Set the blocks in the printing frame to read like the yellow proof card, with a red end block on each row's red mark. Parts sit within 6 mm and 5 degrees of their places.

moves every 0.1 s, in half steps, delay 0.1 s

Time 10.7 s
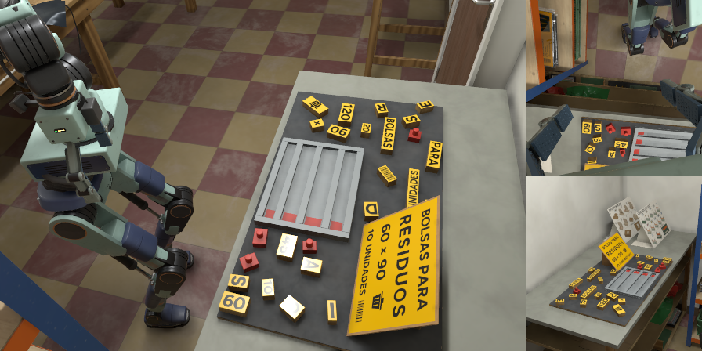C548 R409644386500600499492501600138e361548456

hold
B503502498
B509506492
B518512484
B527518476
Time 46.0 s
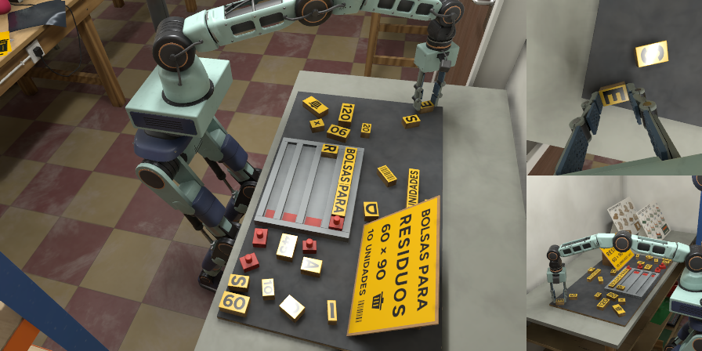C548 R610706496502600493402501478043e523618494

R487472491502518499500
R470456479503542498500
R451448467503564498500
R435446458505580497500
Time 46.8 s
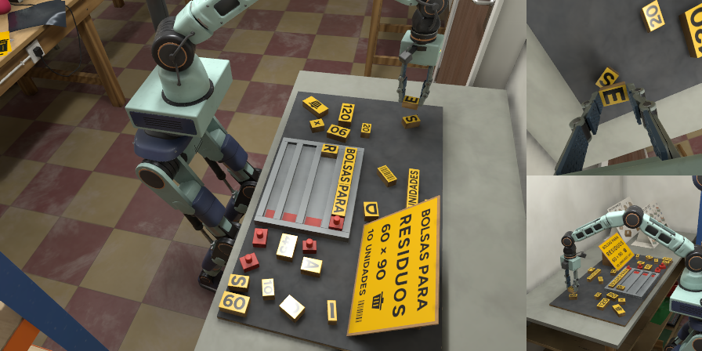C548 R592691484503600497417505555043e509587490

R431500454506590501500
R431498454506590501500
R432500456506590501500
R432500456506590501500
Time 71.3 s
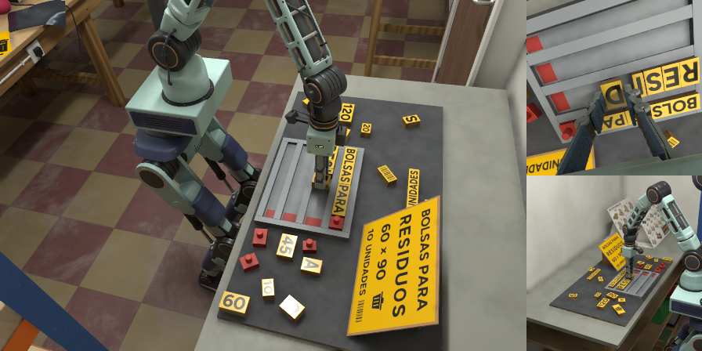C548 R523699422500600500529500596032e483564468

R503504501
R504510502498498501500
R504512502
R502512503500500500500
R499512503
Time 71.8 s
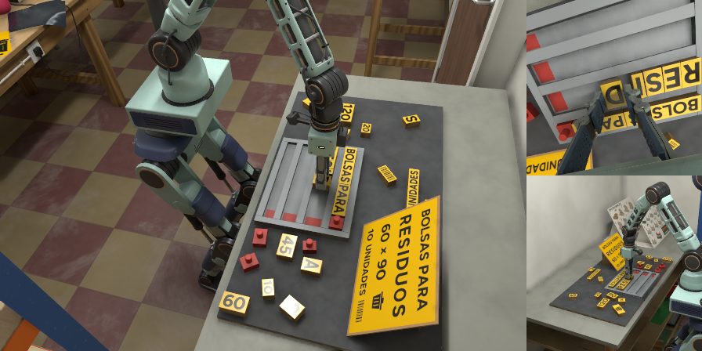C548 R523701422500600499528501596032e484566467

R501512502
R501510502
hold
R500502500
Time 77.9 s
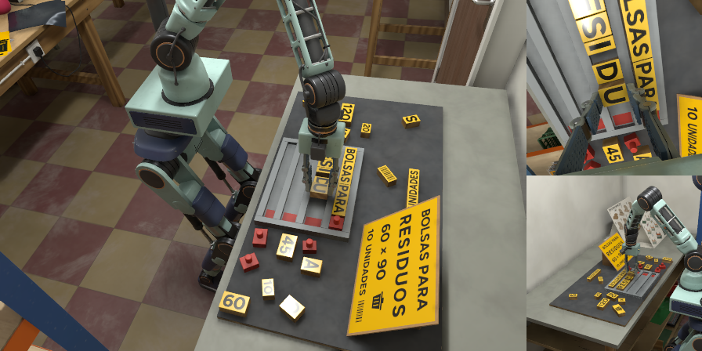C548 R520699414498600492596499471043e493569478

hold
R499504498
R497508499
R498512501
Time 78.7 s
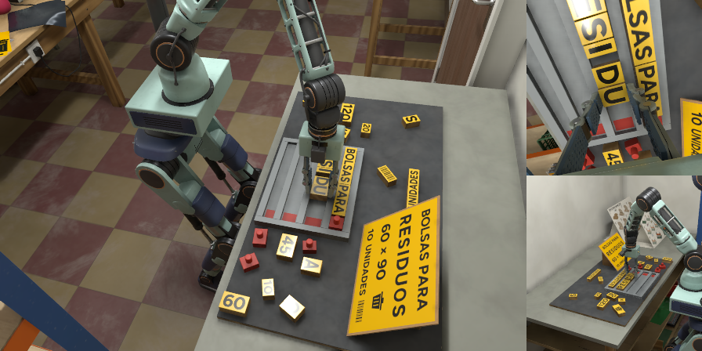C548 R521702415498600492596500472043e494570478

R505506518
R503504512
R500504504
R500502500
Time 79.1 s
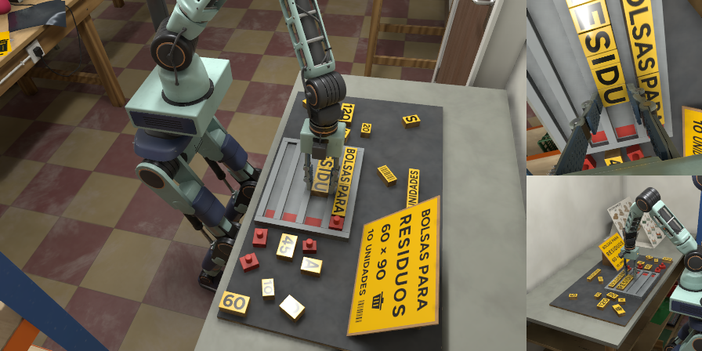C548 R522703419498600492596500472043e494570479

hold
hold
R500502500502500499510
R500502500502500499507
hold
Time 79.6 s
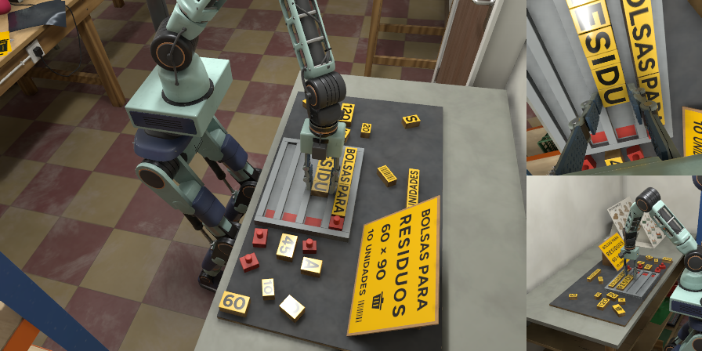C548 R522703419498600493596500472048e494570479

hold
R498494494500502500500
R496482486
R490470461500506500500
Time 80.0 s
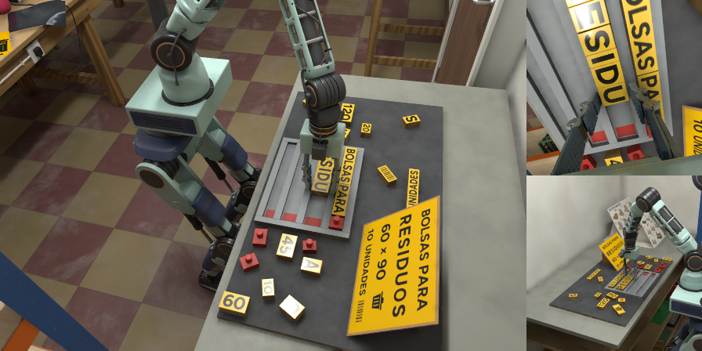C548 R521702418498600493596499471050e494570479

R481462429502512499500
R474466403502518499506
R469478387502520499500
R467488381503520498500
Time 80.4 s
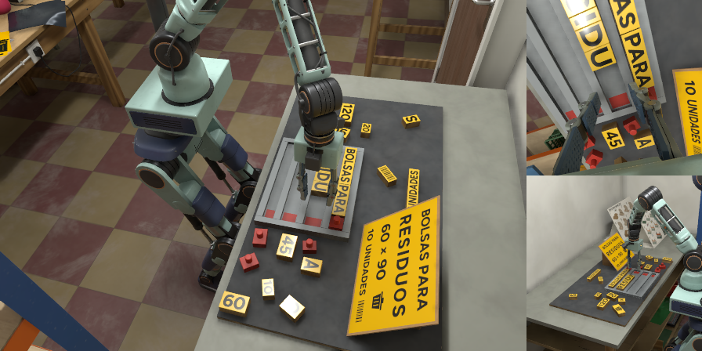C548 R517695401498600494592499461055e492570473

R467496381503520498500
R466498379501522497500
R467500381501522497500
R467500381502520499500
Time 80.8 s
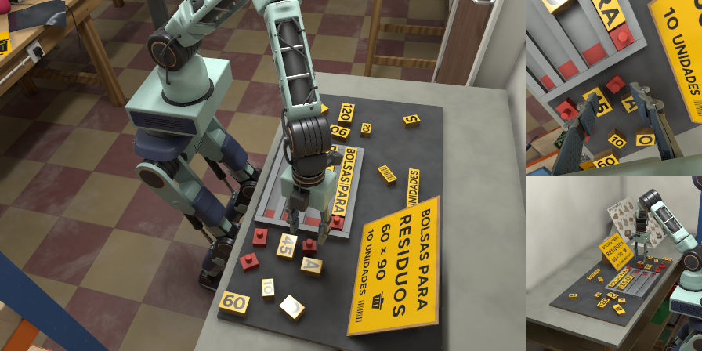C548 R509694375499600497585499447056e493578455

R466500379502520499500e491564415
R469502387501520497500
R471504395499518498500
R477508415499514498500
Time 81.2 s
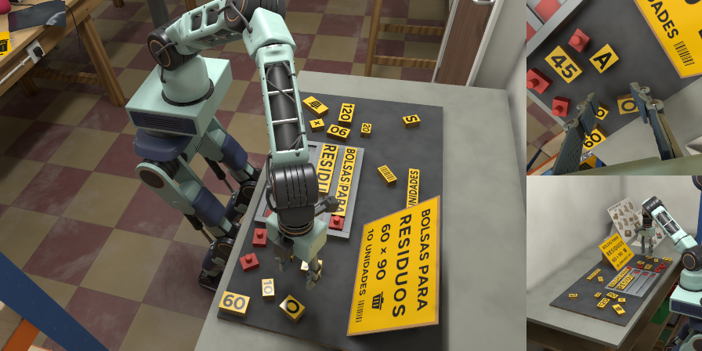C548 R500694347499600499575500433056e489596431

R488512451499508498500
R496510479499504498500
hold
hold
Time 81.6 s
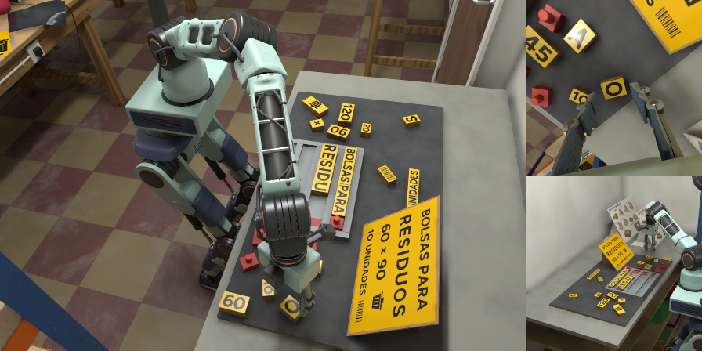C548 R498696340500600500572500430056e486602425

hold
hold
R500516500498500501500
R497530499
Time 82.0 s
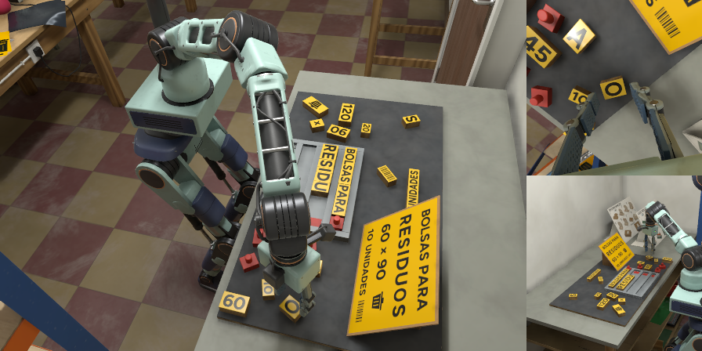C548 R498697340500600499572499430056e486602425

R498538501
R500534500
R500528500
R499516498499500498478
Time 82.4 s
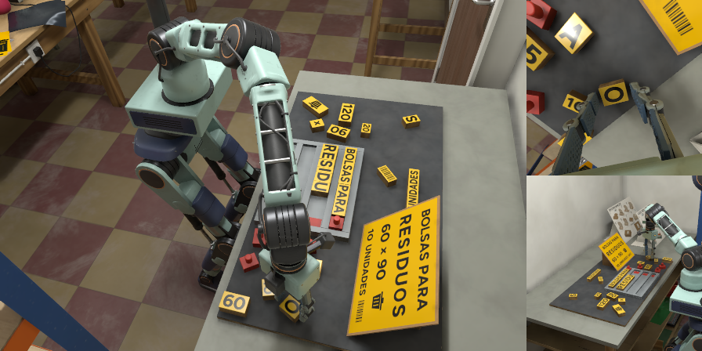C548 R498704341500600499572500430056e487605424

hold
hold
hold
hold
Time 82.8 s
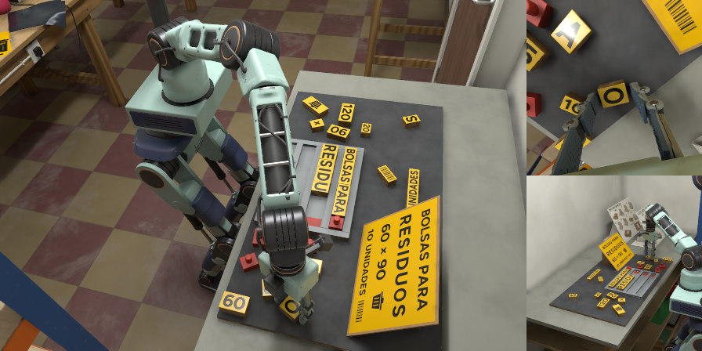C548 R498706340500600498572499430056e487605424

hold
hold
hold
hold
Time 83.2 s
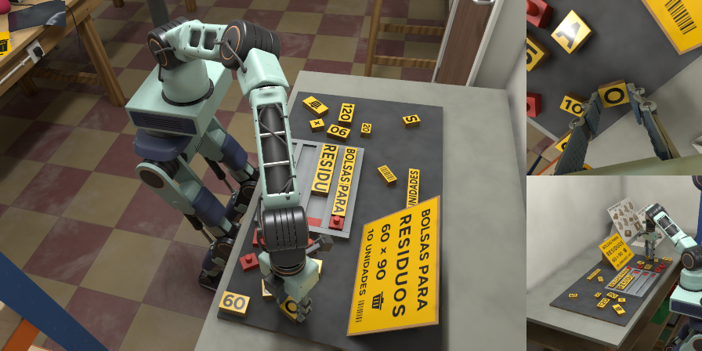C548 R498705340500600498572499430043e487605424

hold
R500498500
R501488502
R502474506
R508458523500496500500
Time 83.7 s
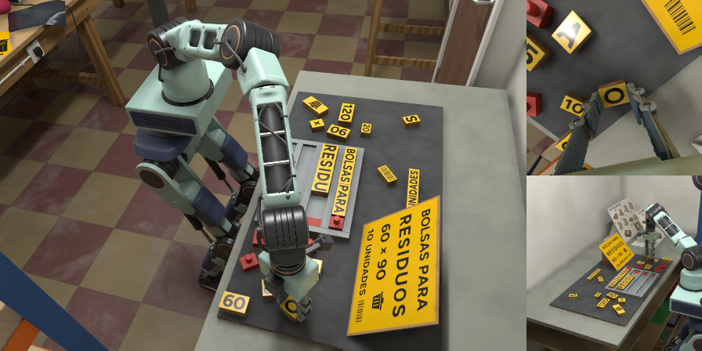C548 R498705341500600498572499430043e487604424

R514448548501490502500
R522448579501484502500
R528458600501480502500e523426585
R532474614501476502500
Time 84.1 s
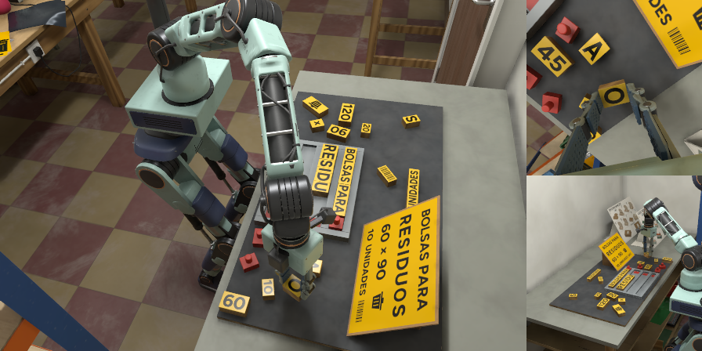C548 R501695350501600498576498435043e489593433

R532490617501476502500
R531498616501478502500
R534500616503476501500
R534504616504476502500
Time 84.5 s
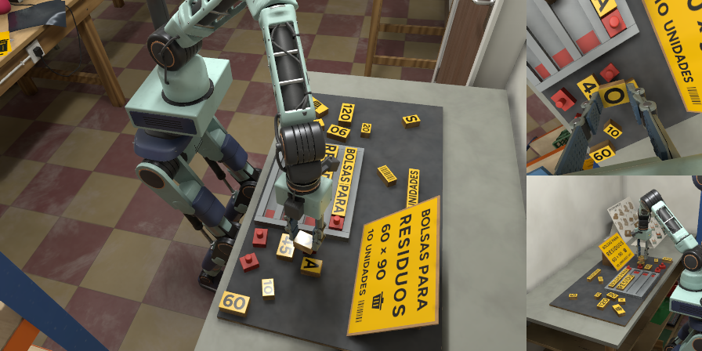C548 R509691375500600497586498450043e492578453

R531510613503478501500
R530520607501480502500
R526530593501482502500
R518532562503486501500
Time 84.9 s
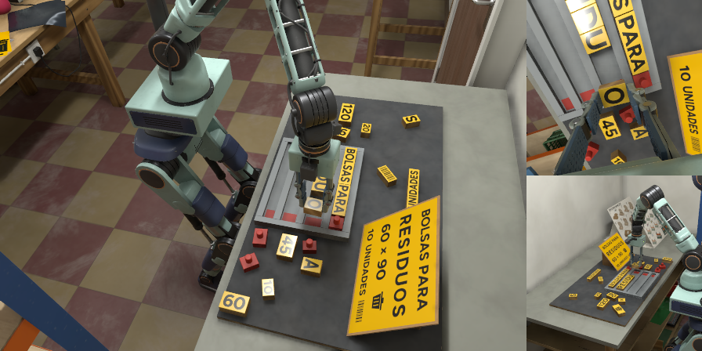C548 R516693400500600498594499465043e491570467

R509526530
R502514511502498499500e508506505
R501504502
hold
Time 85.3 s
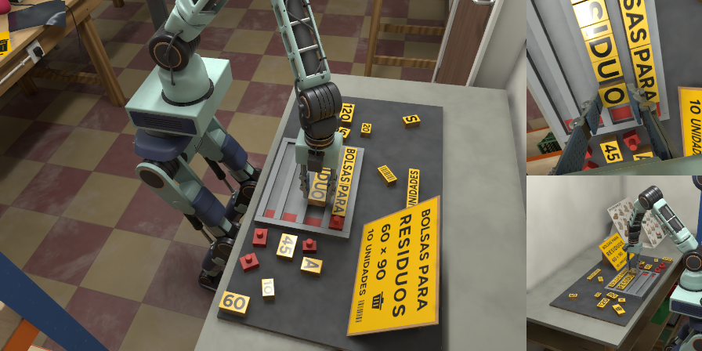C548 R519699409500600499596500471043e492571471

hold
R501504502
R502508506
R500510507
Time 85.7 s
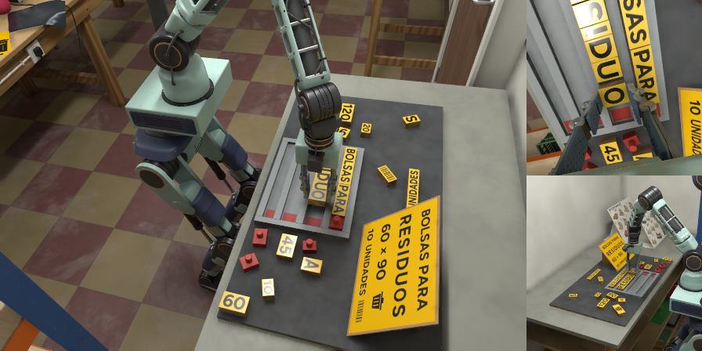C548 R519699409500600499596500471043e493571471

R502512506
R500512504
R501512502
R500510500
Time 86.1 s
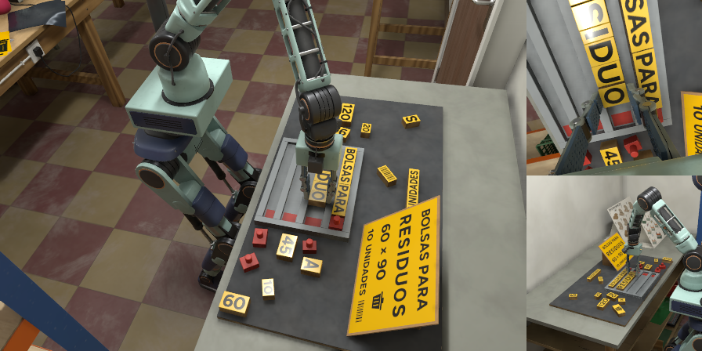C548 R519702410500600499596500471043e493572471

R500506500
hold
hold
R500502500501500502510
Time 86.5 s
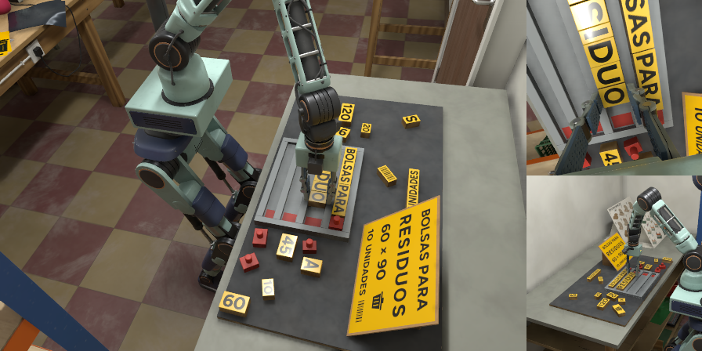C548 R519703410500600499596499471043e494572470

R500502500501500502507
R500500500500500500500
hold
R500492500
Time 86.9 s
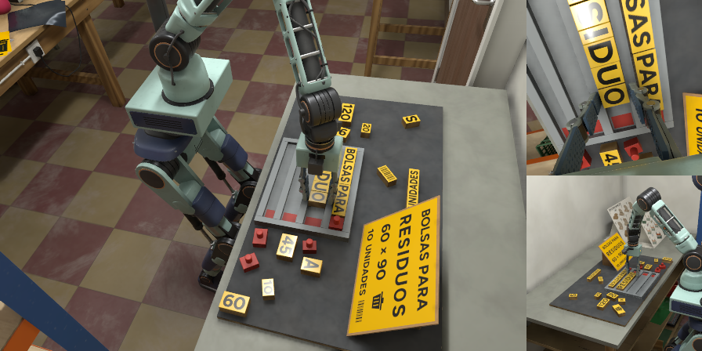C548 R519703410500600499596500471050e494572470

R500482500
R505470504
R513462513500498500500
R532466532500494500510
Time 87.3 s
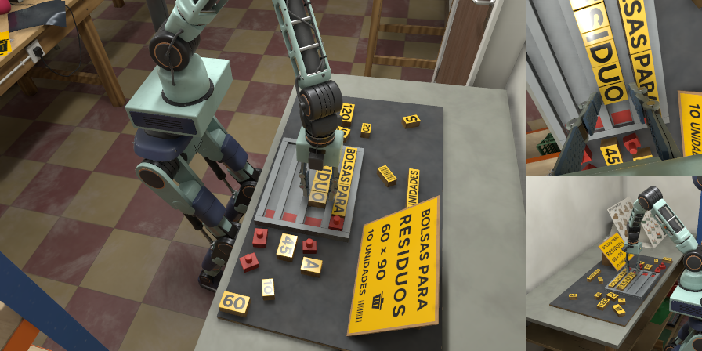C548 R520698411500600499596500472050e492570472

R559480555500490500500
R580494577501486502500
R590502585499484503500
R595502589500482500500
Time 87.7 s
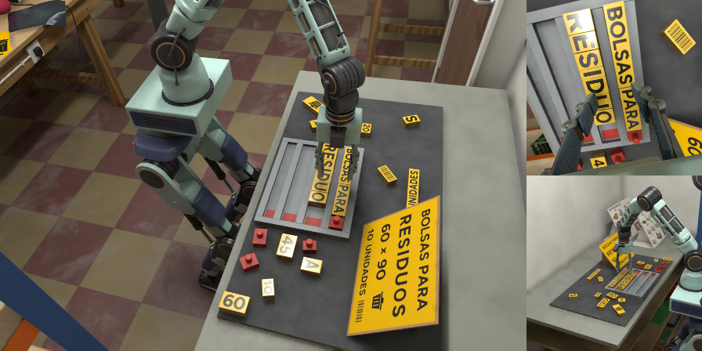C548 R534694424500600499598500480060e493569479

R593502590500482500500
R595500589500482500500
R597502593500482500500
R596502591502484499500
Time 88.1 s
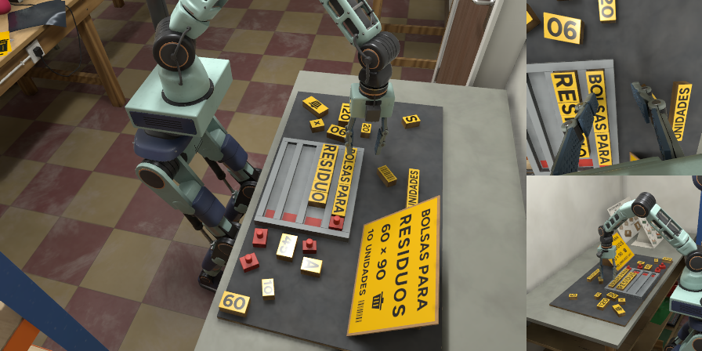C548 R555695443499600499600501493060e499574490

R595502589501484497500e532538539
R595502589501482497500e532544539
R595500589500482500500
R591502584500484500500
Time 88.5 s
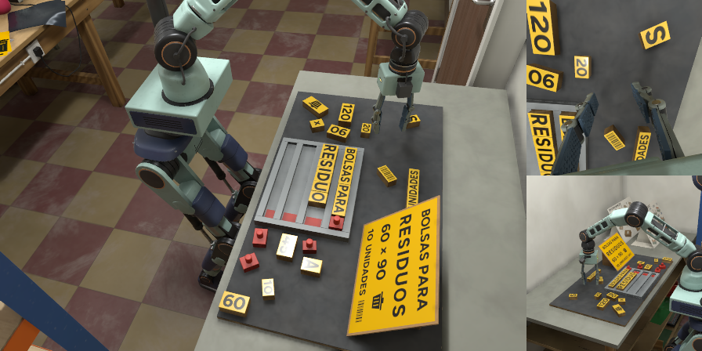C548 R577695463499600499600501507060e506583498

R585506578501484497500
R567512561501488497500
R542514537501492497500
R521510518
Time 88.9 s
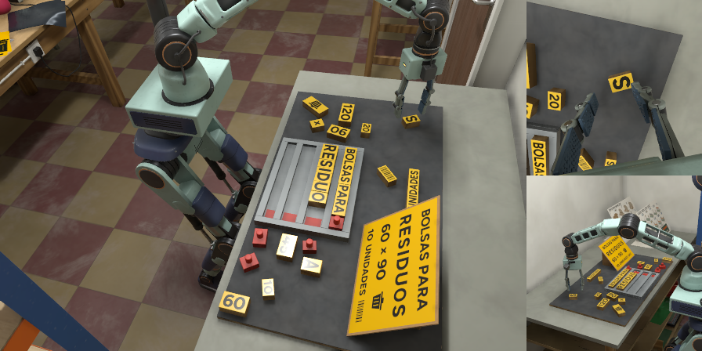C548 R593697478499600498599501517060e514595502

R506504506
hold
hold
hold
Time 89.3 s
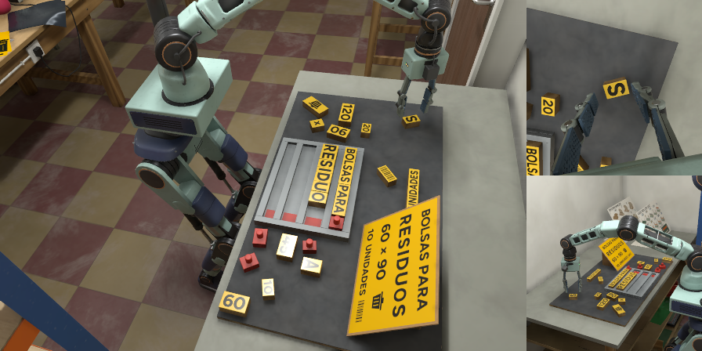C548 R595698480500600498598500518060e515598503

R503512498
R506526498
R506534498
R502532499
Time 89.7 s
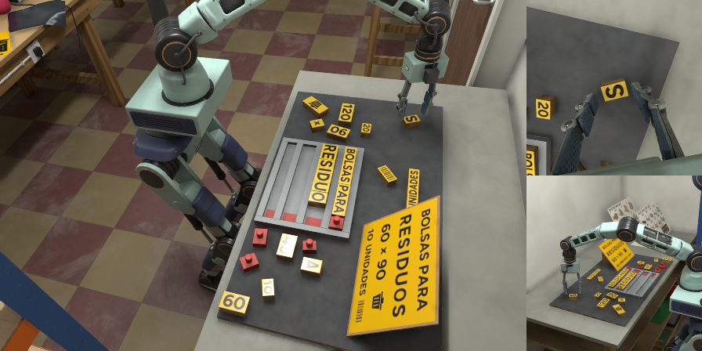C548 R596701480500600499598500518060e516599502

R501522497
R501512497502500499474
R500506500
hold
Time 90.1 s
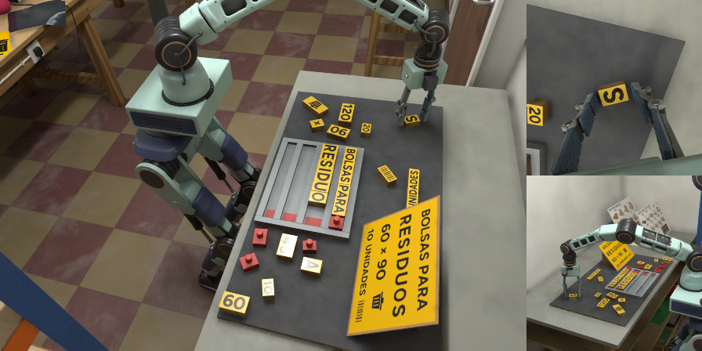C548 R596706479500600499598500518050e517602501

hold
hold
hold
R499496498
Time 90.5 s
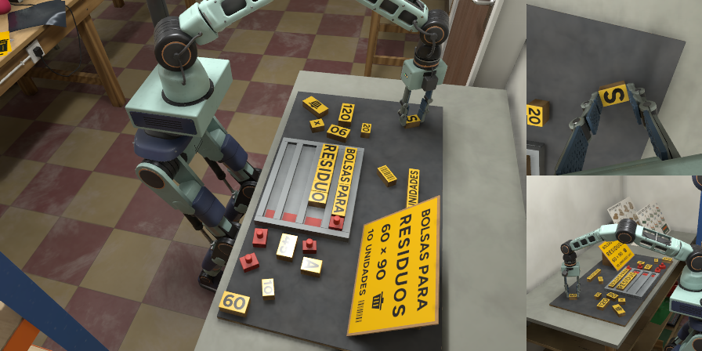C548 R596706479501600499598500518043e517602502

R495486492500494500500
R488474481500484500500
R473458453500464500500
R457446428498442501500
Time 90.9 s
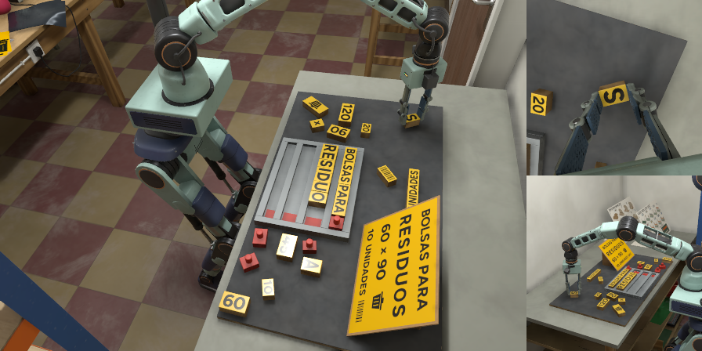C548 R594702476501600499596500527043e516599501

R441448412500428500500
R434458404501420502500
R428474401499418503500
R426490402498416501500
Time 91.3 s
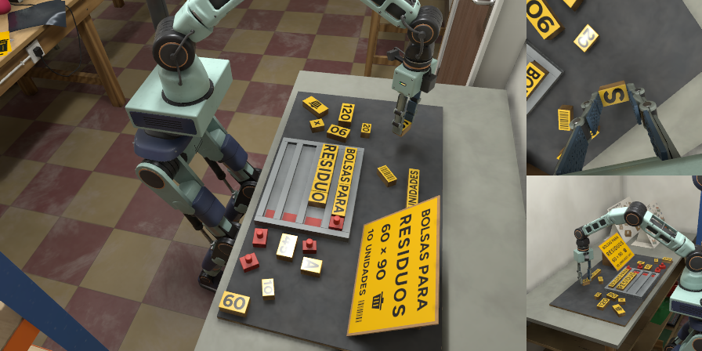C548 R581692457501600499568500573043e508585490

R422498407498416501500
R420500408499416503500e463468445
R417500411499416503500
R415500414498418501500
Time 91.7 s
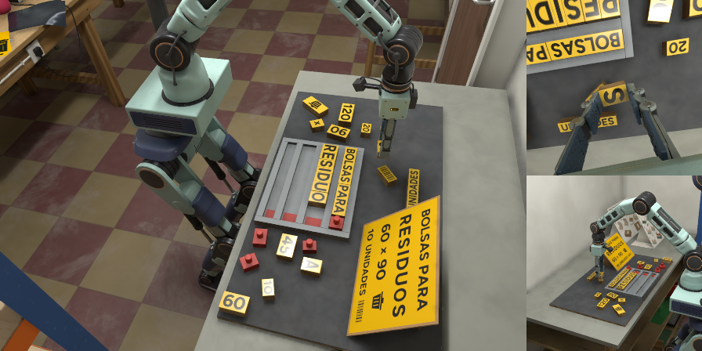C548 R563691436500600499510501599043e499575477

R414498420500418500500
R409498420501416502500
R406500423499416503500
R402500425498416501500
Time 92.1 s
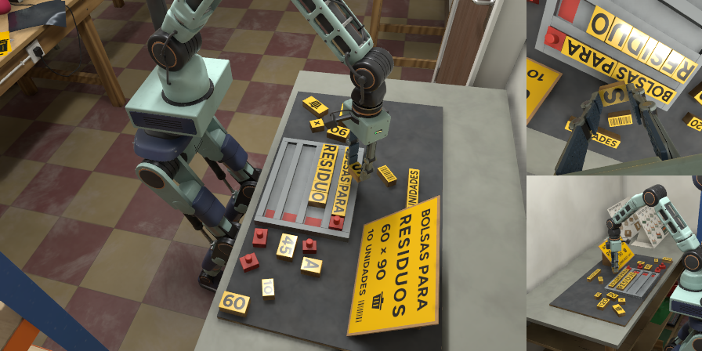C548 R543691419500600499451501587043e488569464

R400502428500416500500
R407506436501422502500
R425520448499436503500
R445530466498454501500
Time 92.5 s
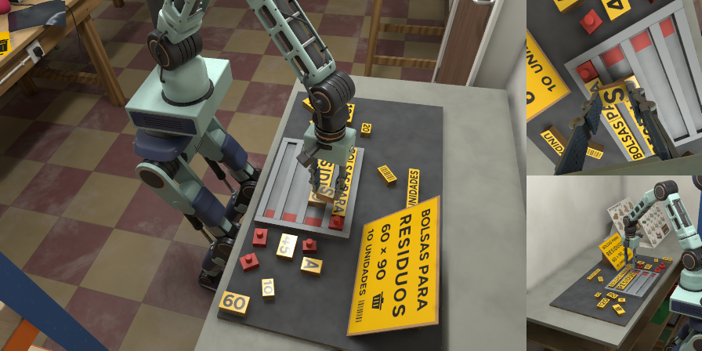C548 R522692404500600499410500544043e475565453

R470532483498474501500
R490526495
R500514500
R500504500500500500500
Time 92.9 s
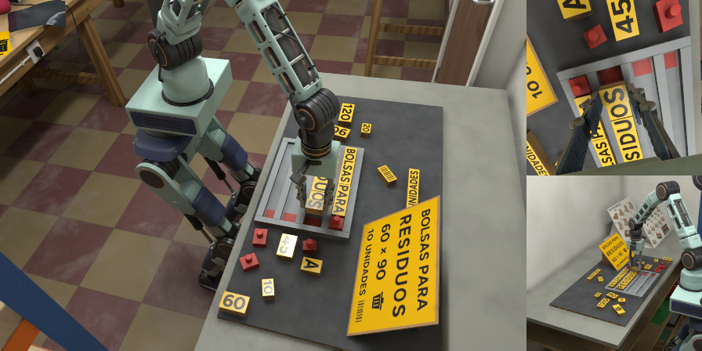C548 R516698401500600499404500529043e473567448

hold
hold
R503502505
R504504510
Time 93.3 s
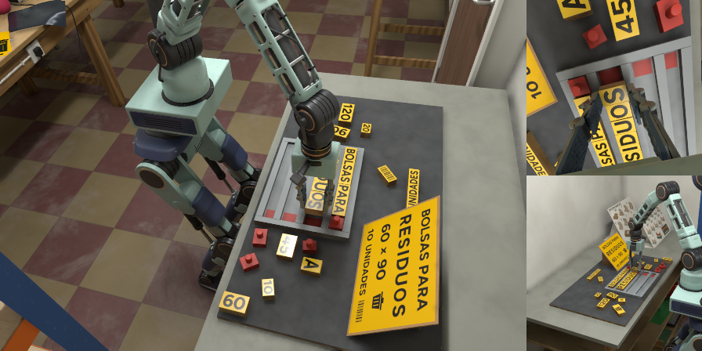C548 R516699401500600499404500529043e473567448

R502508511
R502510506
R499510503
R501510502
